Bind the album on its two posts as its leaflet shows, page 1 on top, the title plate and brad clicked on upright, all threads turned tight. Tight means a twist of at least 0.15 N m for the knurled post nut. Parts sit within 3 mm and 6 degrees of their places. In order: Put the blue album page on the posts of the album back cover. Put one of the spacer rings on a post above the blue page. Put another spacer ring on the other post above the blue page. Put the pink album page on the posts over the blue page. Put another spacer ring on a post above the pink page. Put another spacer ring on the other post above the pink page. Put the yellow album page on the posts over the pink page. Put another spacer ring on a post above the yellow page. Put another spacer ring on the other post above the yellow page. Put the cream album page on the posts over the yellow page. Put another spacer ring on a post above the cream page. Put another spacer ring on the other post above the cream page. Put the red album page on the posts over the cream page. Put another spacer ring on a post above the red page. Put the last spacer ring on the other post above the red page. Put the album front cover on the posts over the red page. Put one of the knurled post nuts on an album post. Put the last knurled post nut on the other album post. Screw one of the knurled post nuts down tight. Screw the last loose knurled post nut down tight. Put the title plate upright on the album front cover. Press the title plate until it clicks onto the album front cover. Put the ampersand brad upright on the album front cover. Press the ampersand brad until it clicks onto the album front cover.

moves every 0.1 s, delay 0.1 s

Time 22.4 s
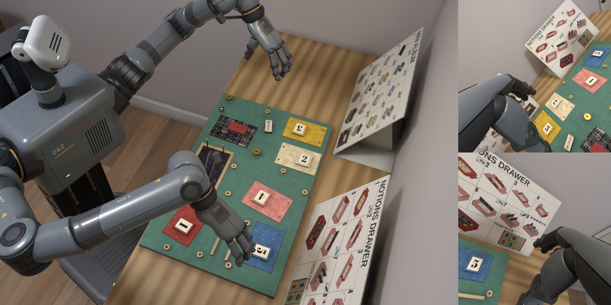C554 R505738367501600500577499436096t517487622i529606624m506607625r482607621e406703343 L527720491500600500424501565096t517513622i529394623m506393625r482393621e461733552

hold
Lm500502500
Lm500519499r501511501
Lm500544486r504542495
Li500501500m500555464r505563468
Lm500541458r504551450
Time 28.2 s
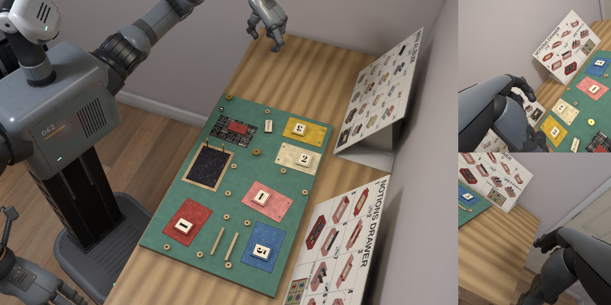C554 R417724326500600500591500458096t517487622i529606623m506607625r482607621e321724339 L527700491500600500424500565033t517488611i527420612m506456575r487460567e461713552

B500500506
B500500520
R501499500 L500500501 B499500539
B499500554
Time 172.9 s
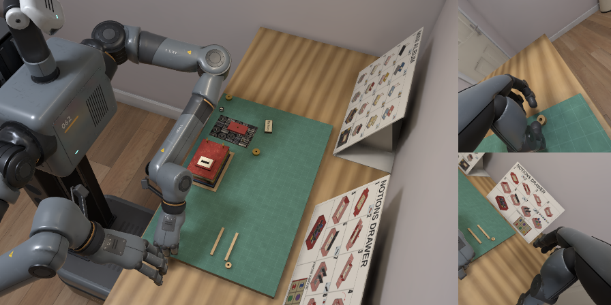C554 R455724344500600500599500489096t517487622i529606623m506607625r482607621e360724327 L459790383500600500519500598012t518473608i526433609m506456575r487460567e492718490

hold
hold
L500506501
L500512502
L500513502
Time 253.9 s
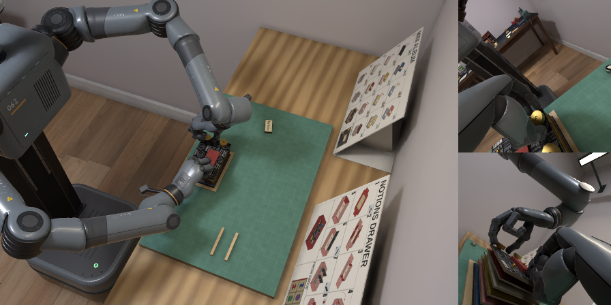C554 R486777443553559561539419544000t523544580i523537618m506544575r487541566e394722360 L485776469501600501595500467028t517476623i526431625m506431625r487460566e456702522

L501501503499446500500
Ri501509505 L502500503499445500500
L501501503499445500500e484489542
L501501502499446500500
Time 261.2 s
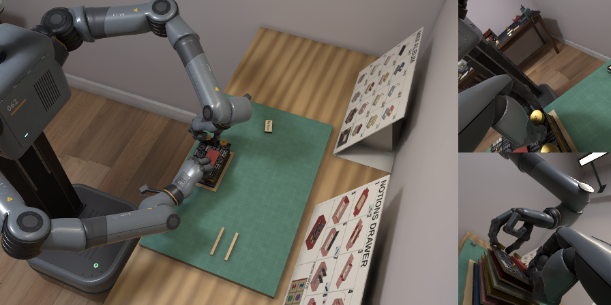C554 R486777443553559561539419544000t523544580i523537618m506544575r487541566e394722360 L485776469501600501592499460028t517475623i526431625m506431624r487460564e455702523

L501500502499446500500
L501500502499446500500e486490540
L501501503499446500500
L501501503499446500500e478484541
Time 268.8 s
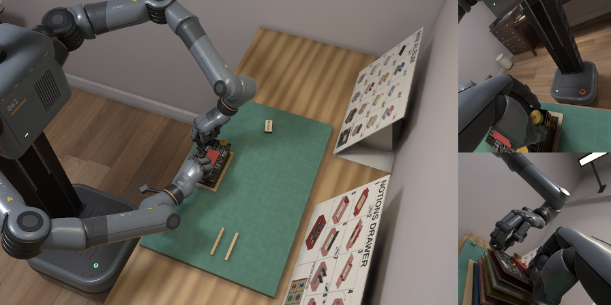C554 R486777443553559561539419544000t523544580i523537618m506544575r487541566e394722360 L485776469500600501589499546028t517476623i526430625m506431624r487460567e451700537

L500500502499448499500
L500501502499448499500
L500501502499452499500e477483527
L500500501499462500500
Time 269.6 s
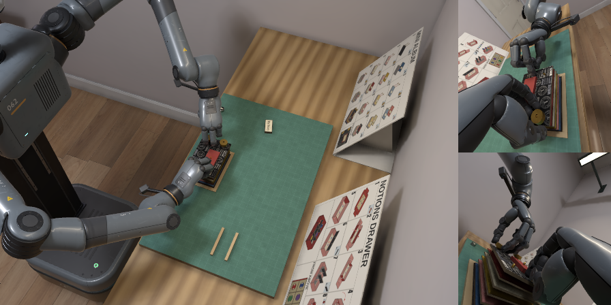C554 R486777443553559561539419544000t523544581i523537618m506544575r487541566e394722360 L485776470500600501478499597028t517476623i526431625m506431624r487460567e436687558

L499501501499476500500
L500502500500475500500
L501502501500473500500
L501501500499466500500e503509499
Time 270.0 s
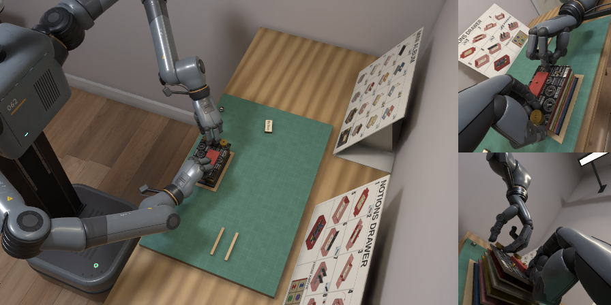C554 R486777443553559561539419545000t523544580i523537618m506544575r487541566e394722360 L484776470500600501443499582028t517476623i526431625m506431624r487460567e433688561

L501500500499458499500
L502500500500452499500
L503501500500448500500e523507476
L502501499499448500500
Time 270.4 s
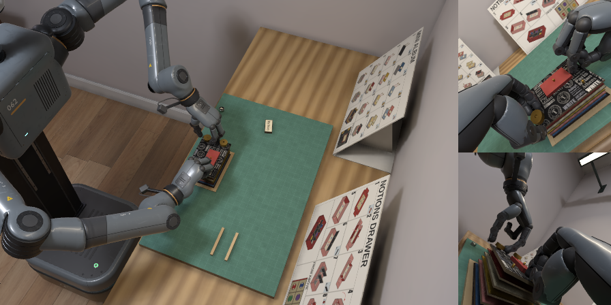C554 R486777443553559561539419544000t523544580i523537618m506544575r487541566e394722360 L484776469500600500406500534028t517476623i526431625m506431624r487460567e437693559

L502500499500447499500e528506459
L502500500501447500500
L502500500501447500500
L501501500501453500500e516506463
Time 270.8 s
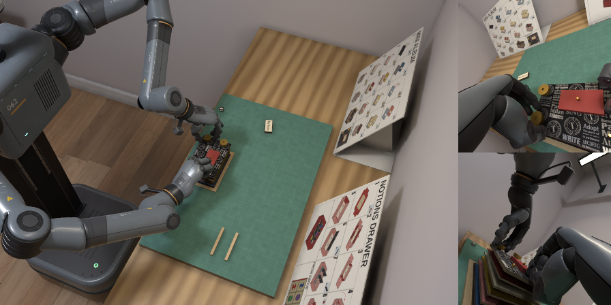C554 R486777443553559561539419544000t523544580i523537618m506544575r487541566e394722360 L485776469500600499410500456028t517476623i526431625m506431624r487460567e448695543

L501501500500461501500
Ri501510505 L500501501500475501500
hold
hold
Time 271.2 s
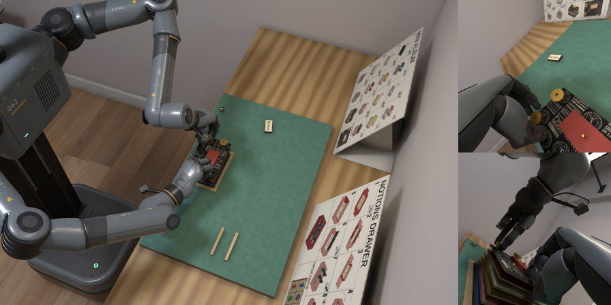C554 R486777443553559561539419544000t523544580i523537618m506544575r487541566e394722360 L485776469501600500448500415028t517476623i526431625m506431624r487460567e453698531

hold
Lt500499500i500501500
L502501501t500493500i499507500m500506500
Lt500489500i499512500m500511500
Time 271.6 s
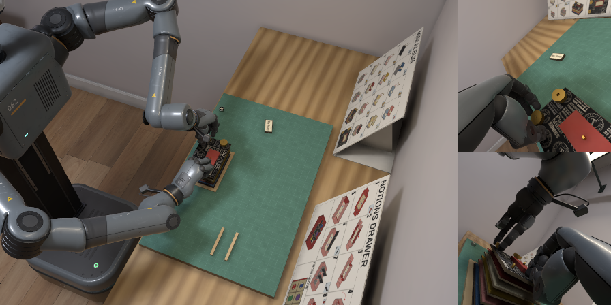C554 R486777443553559561539419544000t523544580i523537618m506544575r487541566e394722360 L485776469500600500449500414027t517475623i526431625m506431624r487460567e453698531

Lt500497500i500503500m500502500
Lt501491497i500504498m500502498r500500499
Ri501510505 Lt503475490i499511495m500509495r500500497
Lt505463482i498519492m500517492
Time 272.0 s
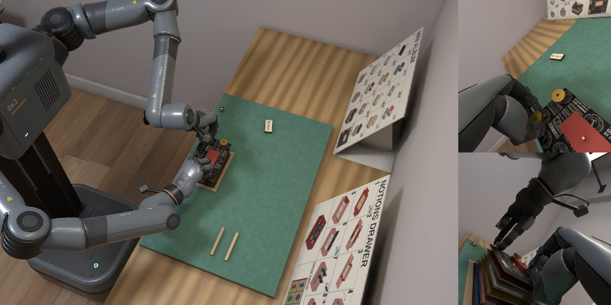C554 R486777443553559561539419544000t523544580i523537618m506544575r487541566e394722360 L485776469500600500449500414017t517469623i525436625m506436624r487460566e453698531

Ri501509505 L501500502t504471487i499516494m500513494r500500497
Lt503477491i499513496m500510496r500500497
L501499503t503476490i499513495r500500497
Lt503474489i499515495m500512495r500500497
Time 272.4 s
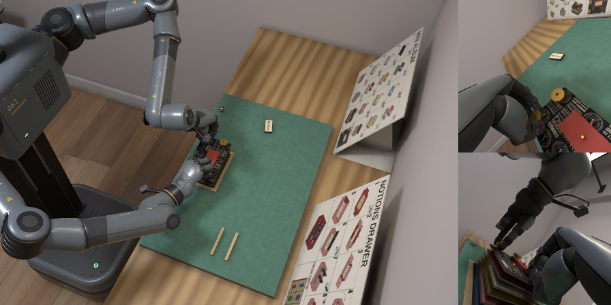C554 R486777443553559561539419544000t523544580i523537619m506544575r487541566e394722360 L485776469500600500449500414014t517467623i525436624m506437623r487460562e453699531

Ri501510504 Lt504471487i499516494m500513494r500500497
Ri501510505 Lt505468484i499518493m500514493
Lt505466483m500515493r500499498
L501499502500506500500r500499498
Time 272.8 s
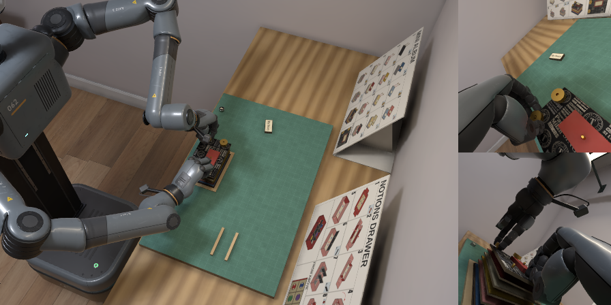C554 R486777443553559561539419544000t523544580i523537619m506544575r487541566e394722360 L485776469500600500449500414014t517467622i525436624m506437623r487460559e453698531

L501499502500517500500i498519493
Ri501510505 L501499503500531500500r500499499
Ri501511505 L501499503500545501500e486489534
L501500503500553501500
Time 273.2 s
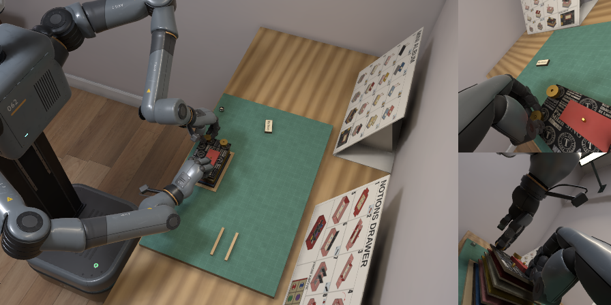C554 R486777443553559561539419544000t523544581i523537619m506544575r487541566e394722360 L485776469500600500423500437014t517467622i525436624m506437623r487458557e452697536

Ri501511505 L501500503499555500500
L501500504499554500500e472491542
Ri501512505 L502500504500555500500
L502500503500553500500
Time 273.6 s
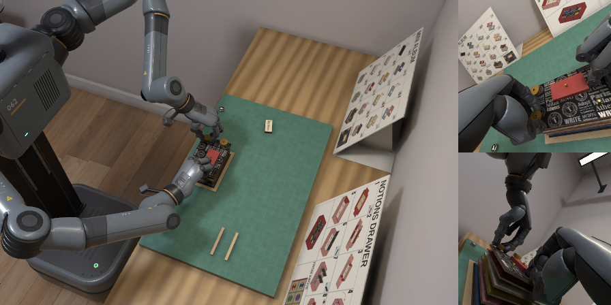C554 R486777443553559561539419545000t523544580i523537619m506544575r487541566e394722360 L484776469500600501401500513013t518467622i525436624m506437623r487458557e442694554

L501500503499549501500
L501500503499544501500e489486506
Ri501511506 L502500502499536500500
Ri501511505 L502499502499528500500
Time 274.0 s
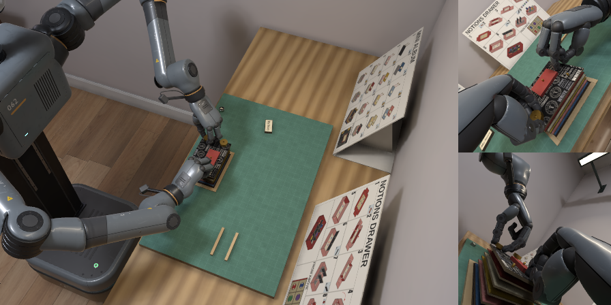C554 R486777443553559561539419544000t523544580i523538618m506544575r487541566e394722360 L484776469500600501429499570013t518466622i525436624m506437623r487458557e434689562

Ri501510505 L502499502499524501500
L503500502500523500500
Ri501510505 L503499502501524499500e506496492
Ri501509505 L502499502501525500500t503468484i498520492r500499499
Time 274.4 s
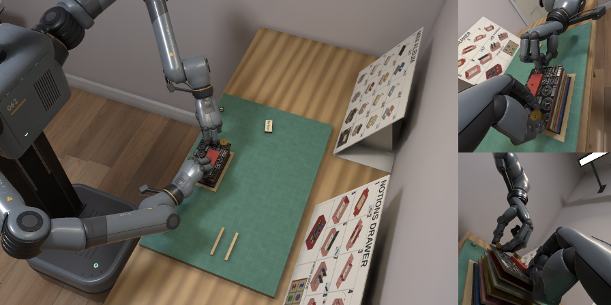C554 R486777443553559561539419544000t523544580i523538619m506544575r487541566e394722360 L484776470500600500465500594013t518466622i525436624m506437623r487458557e434684558

L502500502500526501500
L502500502500529501500
Ri501509504 L502500502501531500500
L501500502501532500500
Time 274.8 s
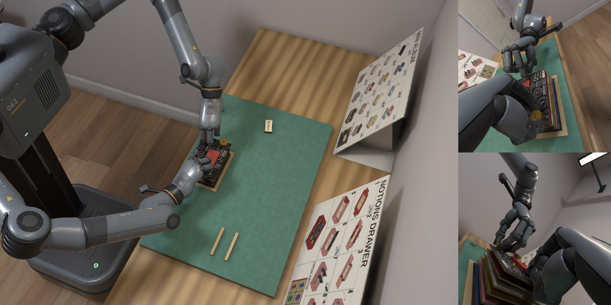C554 R486777443553559561539419544000t523544580i523537619m506544575r487541566e394722360 L485776470500600500506500600013t518466622i525436624m506437623r486457556e438688556

L501500502500532501500
L501500502500533501500
L501500502501533501500
L501500502501532500500e515508476
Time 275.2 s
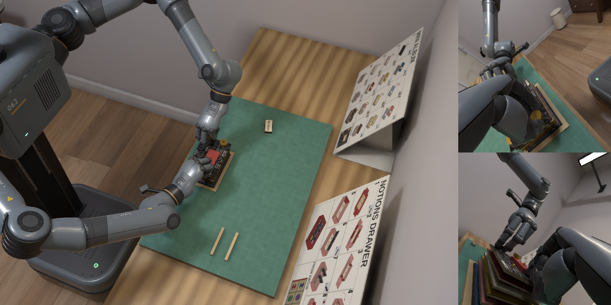C554 R486777443553559561539419544000t523544580i523537618m506544575r487541566e394722360 L485776470500600500553500585013t518466622i525436624m506437623r486457556e444694550

Ri501509505 L500500502500532500500
L500500502500532500500
L500500502501532500500
L500500502501532500500e510504474
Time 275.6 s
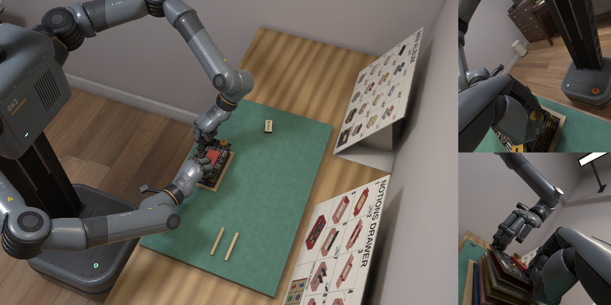C554 R486777443553559561539419544000t523544580i523537618m506544575r487541566e394722360 L485776470500600499583500556013t518467622i525436624m506437623r486457556e450698540

L500500502501532500500
L500500502501532500500
Ri501508504 L500500502501531500500
L500500502500523500500e503496484
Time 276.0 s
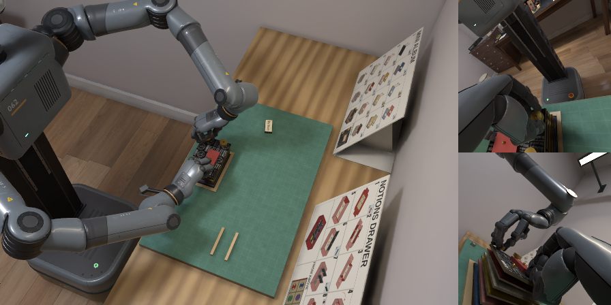C554 R486777443553559561539419544000t523544580i523537618m506544575r487541566e394722360 L486776469500600500600500505013t518467622i525436624m506437623r486457556e454701529

L500499502500515500500
L499499502501512500500
L500499503501511500500t502467484
L500499503500510500500
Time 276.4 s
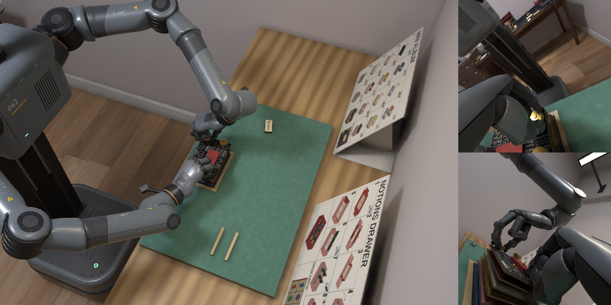C554 R486777443553559561539419544000t523544580i523536618m506544575r487541566e394722360 L485776469499600500598501481013t518467622i525437624m506438623r486457556e455700524

L500500503500512499500
L500500502500520499500e500497494
L500499502500528500500
L500499502500531500500
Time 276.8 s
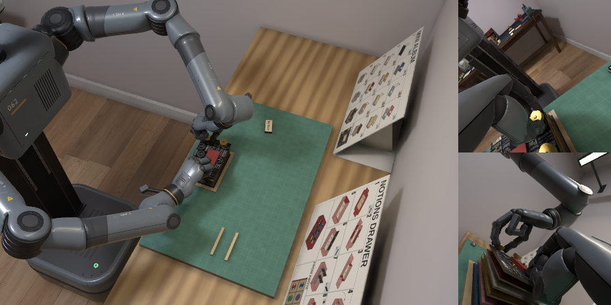C554 R486777443553559561539419544000t523544580i523536618m506544575r487541566e394722360 L486776469500600500590500457013t518467622i525437624m506438623r486457556e456700521

L500499502500530500500e500495494
Ri501508504 L500499502500519499500
L500499503500507499500
L500499503
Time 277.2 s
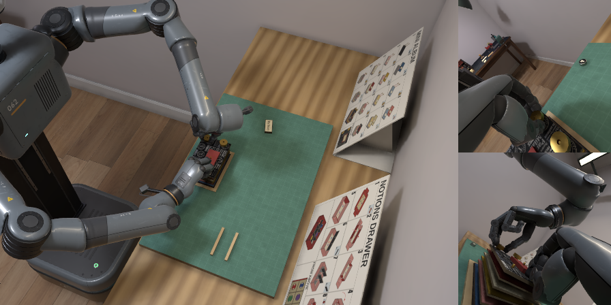C554 R486777443553559561539419544000t523544580i523536618m506544575r487541566e394722360 L485776469500600500571500429013t518467622i525437624m506438623r486457556e456699518

Ri501508504
Ri501507504 L500500502500500500500
hold
L500500502
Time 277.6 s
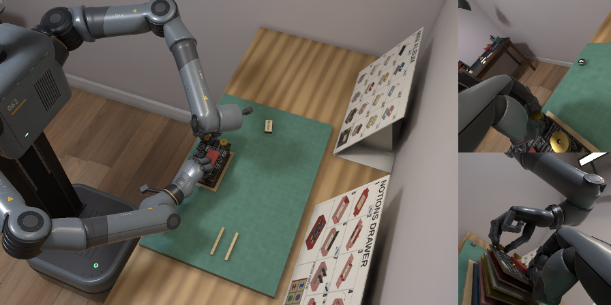C554 R486777443553559561539419544000t523544580i523536617m506544575r487541566e394722360 L485776469499600500570500429013t518467622i525437624m506438623r486457556e456699518

hold
Lt501471487i499516494m500512494
Ri501507504 Lt500487496i500507498m500505498
Lt500501500i500499500m500499500
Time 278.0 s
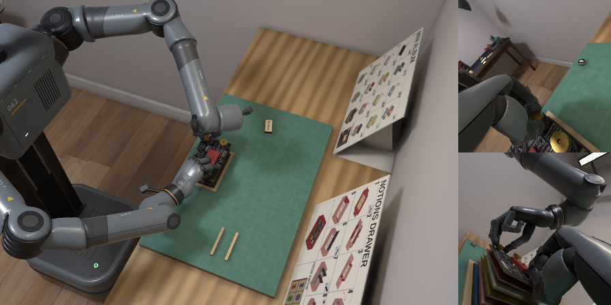C554 R486777443553559561539419544000t523544580i523536617m506544575r487541566e394722360 L485776469499600500570500429014t517467622i525436624m506437623r486457556e456699518

Lt500501500i500499500
Ri500506504 Lt500501500i500498500m500498500
Lt500501500i500498500m500498500
Lt500503499i500496500m500495500r500500501
Lt499505500m500495501r500501505
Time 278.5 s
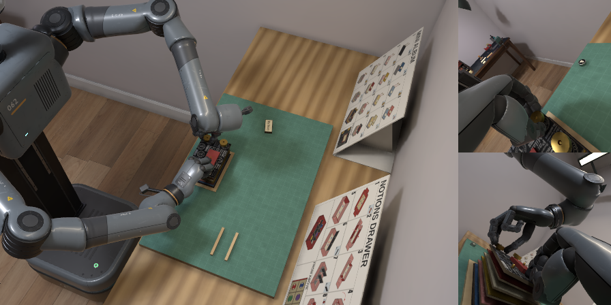C554 R486777443553559561539419544000t523544580i523536618m506544575r487541566e394722360 L485776469499600500570500429019t518471623i525434624m506435623r486457556e456699518

Ri501507504 L501501501500499500500t499505500i500498500
L501500502500488500500t499503501m500499501r500501505
L501500503500474500500r500501505
Ri501508504 L502501503500462500500r500501505e498501511
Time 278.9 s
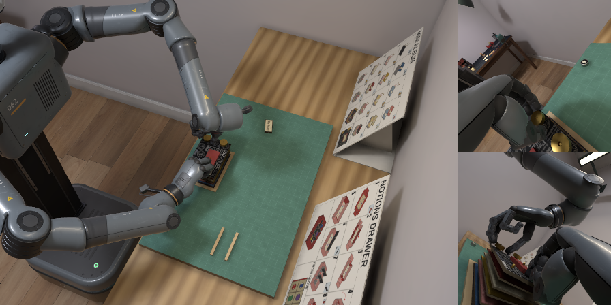C554 R486777443553559561539419544000t523544581i523536618m506544575r487541566e394722360 L485776469500600500575500434029t517476623i526431624m506430624r487458561e456699519

L501501503500454500500r500501504
L501500503500450500500r500501502e496498524
Ri501509504 L501501503499449500500
L501501502499450500500e490494535
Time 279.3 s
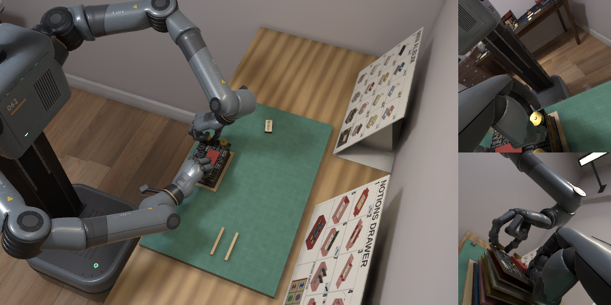C554 R486777443553559561539419544000t523544581i523536618m506544575r487541566e394722360 L485776470500600501600500494029t517476624i526431624m506431625r487460566e455699526

Ri501509505 L501500502499449500500
L501500502499449500500e483485538
L500501502499449500500
L500500502499450499500
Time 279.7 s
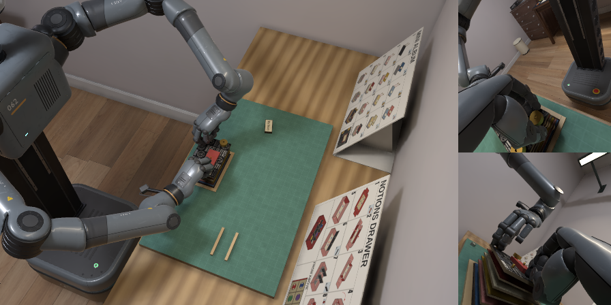C554 R486777443553559561539419544000t523544580i523537618m506544575r487541566e394722360 L485776470500600501575500566029t517476624i526431624m506431625r487460566e449695541

Ri501509504 L501501502499450499500e476483532
L501500502499456499500
Ri501510505 L500500501499465500500
L500500500499469500500e488483508
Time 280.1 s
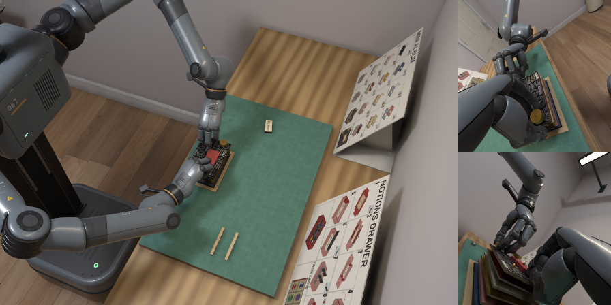C554 R486777443553559561539419545000t523544580i523537618m506544575r487541566e394722360 L485776470500600501512499599029t517476624i526431624m506431625r487460566e440688554

L501501500499471499500
Ri501510505 L500500501499475500500e492491505
L499501501499478501500e493504510
Ri501510505 L500502501500478500500e494514513
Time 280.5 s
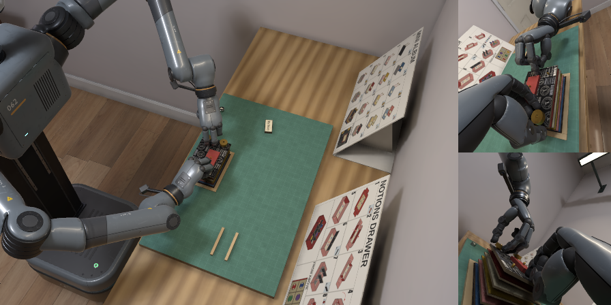C554 R486777443553559561539419544000t523544580i523537619m506544575r487541566e394722360 L485776470500600501468499595029t517476624i526431624m506431625r487460566e435683557

L500501501500476500500
Ri501511505 L501501501500472500500e496519511
L502500501500471499500
L502500501499481499500
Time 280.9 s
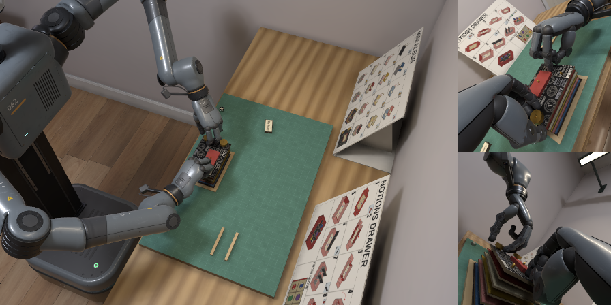C554 R486777443553559561539419545000t523544580i523537619m506544575r487541566e394722360 L484776470499600501436499577029t517476624i526431624m506431625r487460566e433689562

L502500500499493499500
hold
hold
L501501502
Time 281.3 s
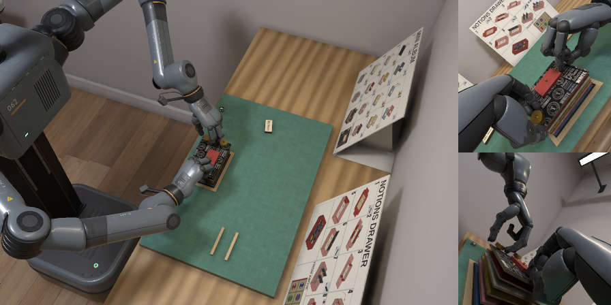C554 R486777443553559561539419544000t523544580i523537618m506544575r487541566e394722360 L484776470500600500424500565029t517476624i526431624m506431625r487460566e433691562

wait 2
Ri501510505 L501501501
Lt500494500i500505500m500506500
Lt500489500i499510500m500511500
Lt500493500i499506500m500505500
L501501501t501493498i500502499m500501498r500500499
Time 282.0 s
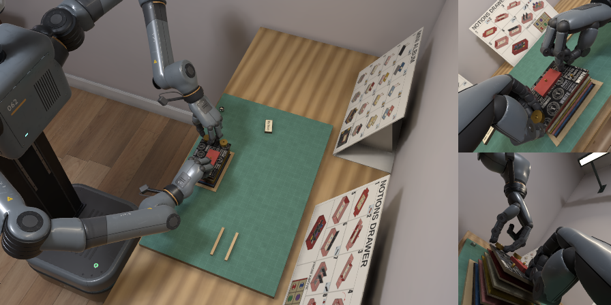C554 R486777443553559561539419544000t523544580i523537618m506544575r487541566e394722360 L484776469500600500424500565018t517470624i525434625m506437625r487460566e433691562

Lt503480492i499509496m500507495r500500497
Lt505466483i499517493m500515491
Lt505467483i499518493m500515492r500500497
Ri501509505 Lt505465482i498521492m500518492r500500497
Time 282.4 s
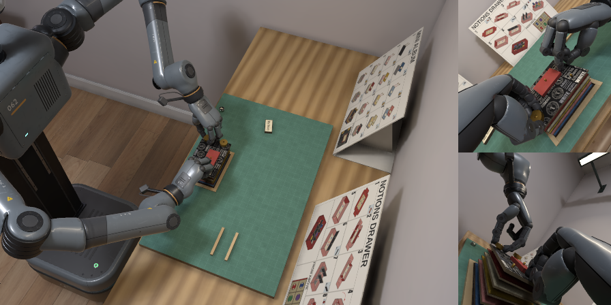C554 R486777443553559561539419544000t523544580i523537618m506544575r487541566e394722360 L484776469500600500424500565014t517466622i525435624m506437623r487460564e433692562

Lt505466483r500500497
Lt504472487i499518494m500515494r500500497
Lt504476490i499515495m500512495r500500497
Ri501510505
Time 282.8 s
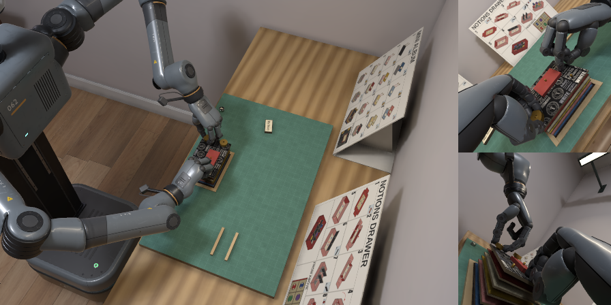C554 R486777443553559561539419545000t523544581i523537619m506544575r487541566e394722360 L484776469500600500424500565014t516467622i525435624m506438623r487460560e433692562

Lr500499498
Ri501511505
L501500500
Lr500499499
Ri501512505
Lt504471488i499517495m500513495r500499499
L501500501499501501500t505466483i498519493m500516492
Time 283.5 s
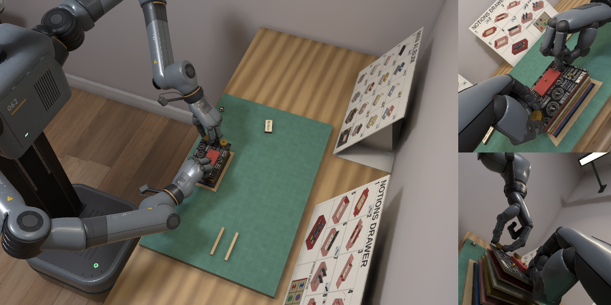C554 R486777443553559561539419545000t523544580i523537618m506544575r487541566e394722360 L484776469500600500424500565014t517467623i525435624m506438623r487458557e433692562

Ri501511506 L501500501499508501500t505464482i498520493m500517492
L501500501500516500500t505467484i498519493m500515493
Ri501510505 L501500501500520500500t504474489i499515495m500512495r500499499
L501500500500520500500t503472487i499516494
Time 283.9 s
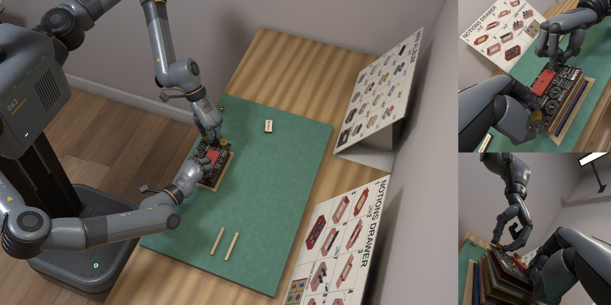C554 R486777443553559561539419544000t523544580i523537618m506544575r487541566e394722360 L484776470500600500435500576013t518467623i525435624m506438623r486458556e433691563

L501500500500520500500t503468485i498519493m500514494
L501500500500519500500t502464482i498521492m500515493
Ri501510505 L500500500500512500500r500500501
L500500500e502495496
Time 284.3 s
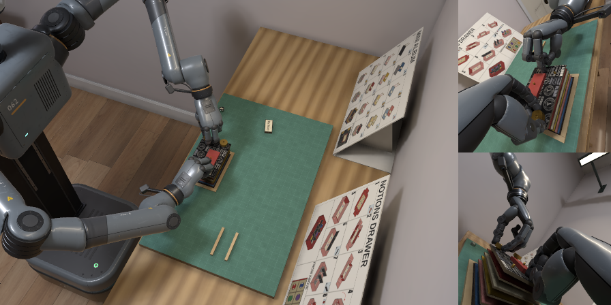C554 R486777443553559561539419544000t523544580i523537618m506544575r487541566e394722360 L485776470500600500458500591013t519467623i525435624m506439623r486457556e434687561

Ri501509505
hold
Ri501509505 L500500500500502501500
Ri501508505 L501500500500509501500
